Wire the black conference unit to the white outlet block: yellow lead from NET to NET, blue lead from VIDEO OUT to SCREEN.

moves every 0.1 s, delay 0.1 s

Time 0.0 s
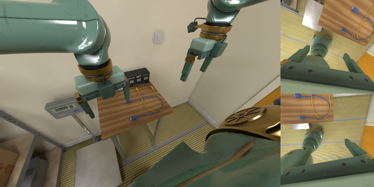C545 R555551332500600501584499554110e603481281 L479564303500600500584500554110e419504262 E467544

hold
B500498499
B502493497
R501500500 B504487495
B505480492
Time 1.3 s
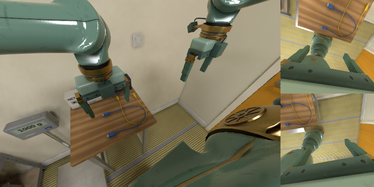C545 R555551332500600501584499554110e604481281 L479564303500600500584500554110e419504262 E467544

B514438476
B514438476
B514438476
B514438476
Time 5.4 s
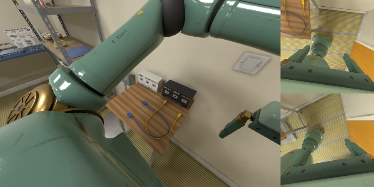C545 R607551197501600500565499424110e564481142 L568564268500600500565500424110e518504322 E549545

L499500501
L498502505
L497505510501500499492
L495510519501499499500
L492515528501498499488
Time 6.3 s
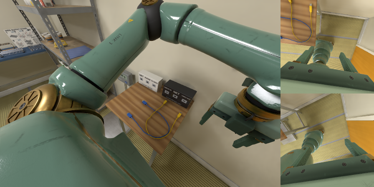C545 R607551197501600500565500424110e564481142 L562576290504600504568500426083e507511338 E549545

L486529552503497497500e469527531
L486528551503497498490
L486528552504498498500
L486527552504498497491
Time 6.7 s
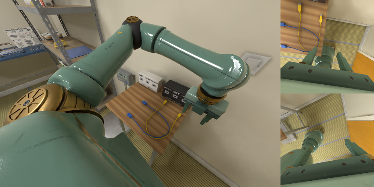C545 R607551197501600500565500424110e564481142 L557588313508599509570500429064e493522350 E549545

L486527551503497497500
L486528551503497497491
L486528552504498497500
L486527552504498497490
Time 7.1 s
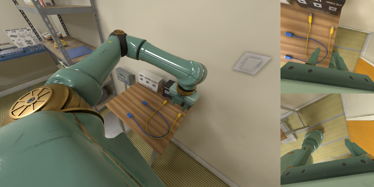C545 R607551197501600500565500424110e564481142 L551600334512598513573500431046e479533356 E549545

L486528552504497497500
L487528551503497497492
L491530548503498497500
L497533544503499498500
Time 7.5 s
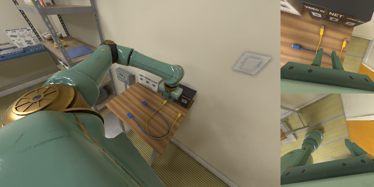C545 R607551197501600500565500424110e564481142 L546612355515597517575500434028e468541358 E549545

L504537538502499499500
L510537531501499499500
L512531522
L510522514501500499500
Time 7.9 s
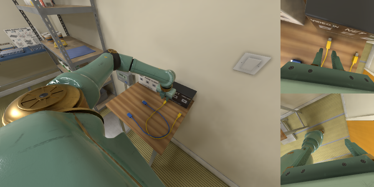C545 R607551197501600500565499424110e564481142 L549627369516597519576500435028e471550357 E549545

L507511506
hold
hold
hold
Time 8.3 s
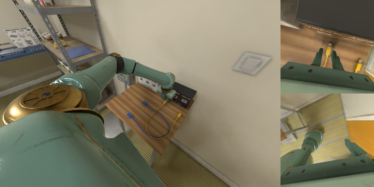C545 R607551197501600500565499424110e564481142 L550630371517597519576500435028e473552357 E549545

hold
L500500500
L501503499
L503509497
L503513497
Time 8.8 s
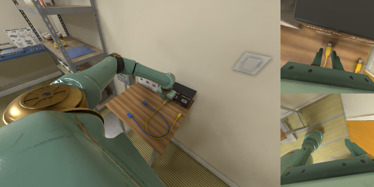C545 R607551197501600500565499424110e564481142 L551632370517597519576500435028e474553356 E549545

L501514498
L500511499
L500506500
L500502500
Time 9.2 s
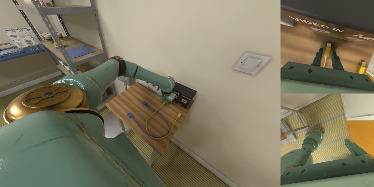C545 R607551197501600500565499424110e564481142 L552636370517597519576500435028e475555356 E549545

hold
L500500500500500500472
hold
hold
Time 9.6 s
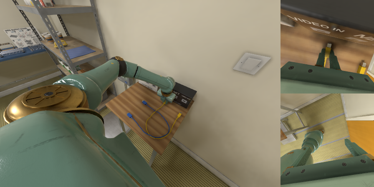C545 R607551197501600500565499424110e564481142 L552637370517597519576500435015e475555356 E549545

hold
L499498500
L496488500
L491477502
L479473510
L466477519500500500500
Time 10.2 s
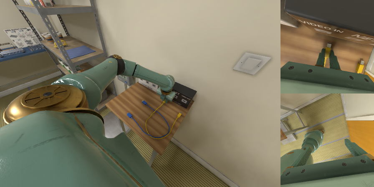C545 R607551197501600500565499424110e564481142 L549630371517597520576500435015e469551357 E549545

L457485527
L454492532
L452496534
L452497533e465492496
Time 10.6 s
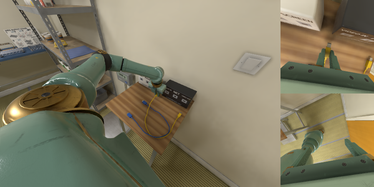C545 R607551197501600500565499424110e564481142 L531625382517597519576500434015e452549357 E549545

L452496533
L452496534
L451496534
L452497534
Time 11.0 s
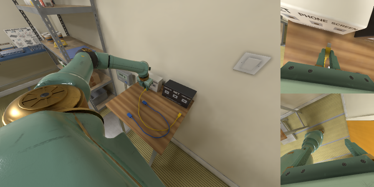C545 R607550197501600500565499424110e564481142 L511624397517597519576500434015e439546354 E549545

L460497536
L472499537
L490500534
L504502526
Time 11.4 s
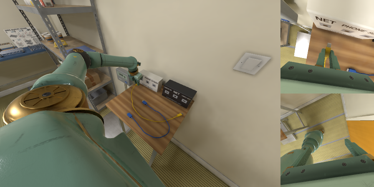C545 R607550197501600500565499424110e564481142 L497623412518597519576499435015e438547354 E549545

L508501514501500501500
hold
hold
hold
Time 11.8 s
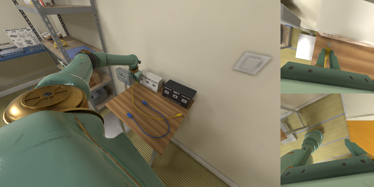C545 R607550197501600500565499424110e564481142 L499623417517597520576500434015e442548355 E549545

L504499505
L508499510499500500500
L509499510
L507499508
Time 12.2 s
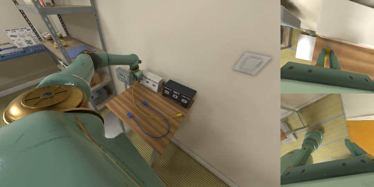C545 R607550197501600500565499424110e564481142 L501623419517597519576499434015e447549356 E549545

L506499507
L507500507
L508499509
L508500510
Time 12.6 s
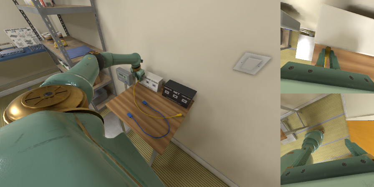C545 R607550197501600500565499424110e564481142 L504623422517597518575499434015e452550357 E549545

L507500509
hold
L501500502
L498500499
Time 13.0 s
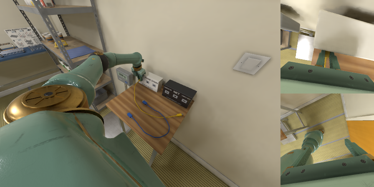C545 R607550197501600500565499424110e564481143 L505623424516597518575499434015e454550358 E549545

hold
L499499499
hold
hold
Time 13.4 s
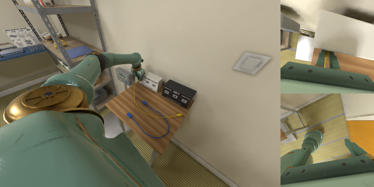C545 R607550197501600500565499424110e564481142 L504623423517597519576500434015e452550357 E549545

L499499499500500500514
hold
hold
hold
L499494498
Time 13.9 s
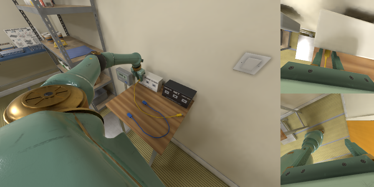C545 R607550197501600500565499424110e564481142 L504623423517597519576500434029e452550357 E549545

L497483495
L501476486500502500500e484485499
L513475473499505500500
L525482462499508501500
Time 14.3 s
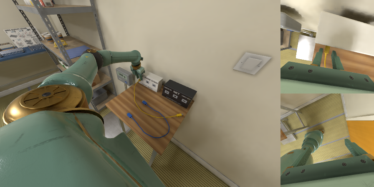C545 R607550197501600500565499424110e564481142 L504616419517597519574500433029e446545356 E549545

L535492457499510501500
L539499455499510501500
L541501453498511501500
L541501453499511501500e519497504
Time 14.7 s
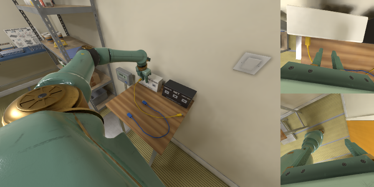C545 R607550197501600500565499424110e564481142 L518613401518597516565501424029e447544356 E549545

L540501454499511501500
L541501454499511501500
L540501453498511501500
L540501454498512501500
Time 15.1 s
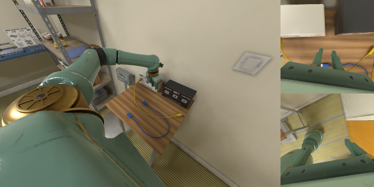C545 R607550197501600500565499424110e564481142 L535614382518598512552501414029e457544358 E549545

L539501454499512501500
L540501454499511501500
L540500454499511501500e538499497
L539501455499511501500e542499494
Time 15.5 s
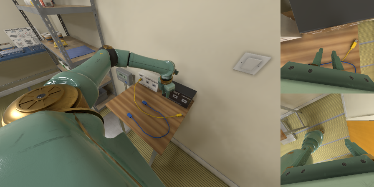C545 R607550197501600500565499424110e564481142 L552614362518598507537500407029e473544357 E549545

L538503456499510501500e541501492
L534511460499509501500
L526525469500508500500
L517533480500505500500
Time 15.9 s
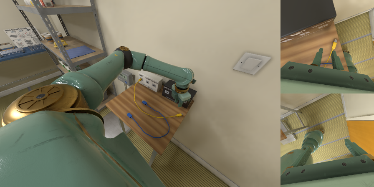C545 R607550197501600500565499424110e563481142 L567617345516599504523500403029e489547354 E549545

L507532491
L501522498
L499510501500500499500
L499502501
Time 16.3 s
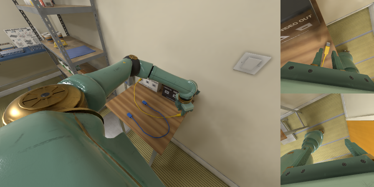C545 R607550197501600500565499424110e563481142 L570629341516599504521500402029e492553351 E549545

hold
hold
L498507499
L497514498
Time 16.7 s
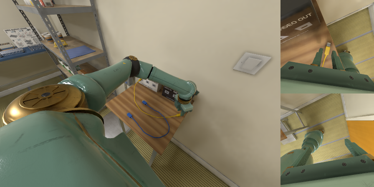C545 R607550197501600500565499424110e564481142 L570629342517598504521500402029e491553352 E549545

L498517498
L499515499
L500510500
L499504500500500500471
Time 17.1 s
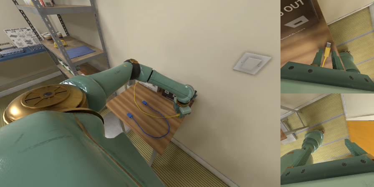C545 R607550197501600500565499424110e564481142 L569636341517598504521500402029e492557351 E549545

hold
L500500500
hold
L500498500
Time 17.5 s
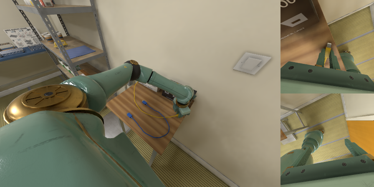C545 R607550197501600500565499424110e564481142 L569636341517598504520500402015e492557351 E549545

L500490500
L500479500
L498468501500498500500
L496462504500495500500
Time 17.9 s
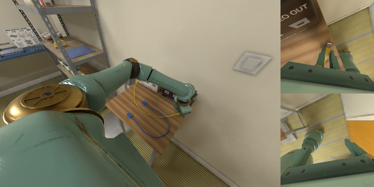C545 R607550197501600500565499424110e564481142 L569629341517598504521500402016e491553352 E549545

L489466510500486500500
L481475518500478500500e483479508
L476489524500472501500e481485507
L476500526499470501500e483492505
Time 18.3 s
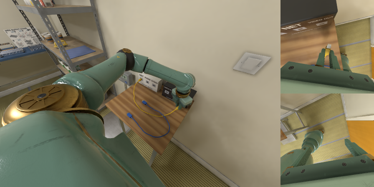C545 R607550197501600500565499424110e564481142 L562619348516598509547500412015e484545355 E549545

L482508529499472500500
L491510532500476500500
L501510529500485501500
L507508522501493500500
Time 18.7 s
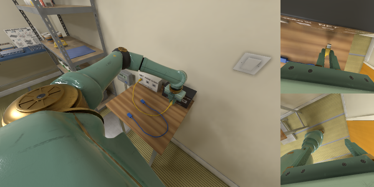C545 R607551197501600500565499424110e564481142 L558622360511599512574500433015e482546356 E549545

L507504511501498500500
hold
L500499500
hold
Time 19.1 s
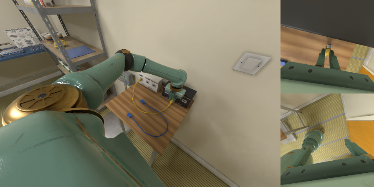C545 R607551197501600500565499424110e564481142 L560624363511599513575500434015e484547355 E549545

L500499501
L503496503498501501500
L505493506496501502500
L506494508497501502500
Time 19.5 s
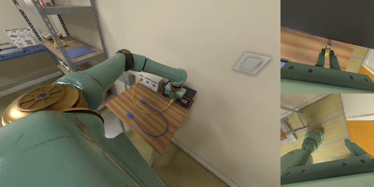C545 R607550197501600500565499424110e564481142 L561622365510599510575499433015e486547355 E549545

L505497508
L505499507
L505499506
hold
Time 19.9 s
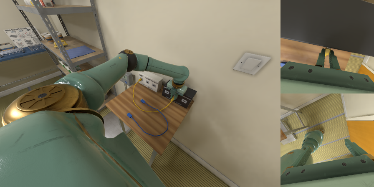C545 R607550197501600500565499424110e564481142 L563622367509599508574499433015e489547354 E549545

L503499504
hold
hold
L500499500
L498499497
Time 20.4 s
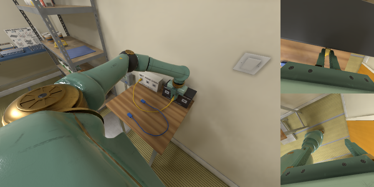C545 R607550197501600500565499424110e564481142 L563621367509599509574499433015e489547354 E549545

L495499494
L493499493
L495499495
hold
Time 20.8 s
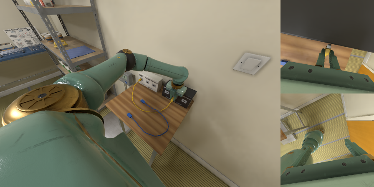C545 R607550197501600500565499424110e564481142 L561621365509599509574499433015e486547355 E549545

hold
hold
L499500500496500503500
L499500500492500507500
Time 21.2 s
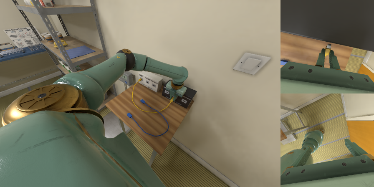C545 R607550197501600500565499424110e564481142 L561621365508599507574499433015e487547354 E549545

L500500499490500510500
L500500499489500511500
L499499499489499511500
L499499500489499510500
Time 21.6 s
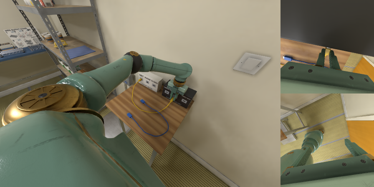C545 R607551197501600500565499424110e564481142 L561621365493599491575499434015e496549350 E549545

L499498500489500510500
L500498500489500511500
L500498500490500510500
L499499499494500506500
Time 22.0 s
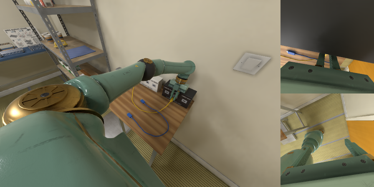C545 R607550197501600500565499424110e564481142 L561621365480595475575499434015e513554338 E549545

L498500498498500503500e524507475
Le512503487
hold
hold
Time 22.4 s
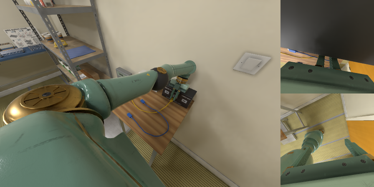C545 R607550197501600500565499424110e564481142 L560621364477594474575499434015e519556332 E549545

L498500497e479496521
L493499492
L489497490
L486498486500499498500
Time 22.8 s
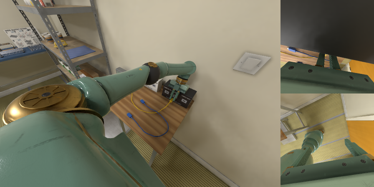C545 R607550197501600500565499424110e564481142 L558621362477594474575500433015e508553342 E549545

L483498480
L480501477500500499500
L480507478
L485514484
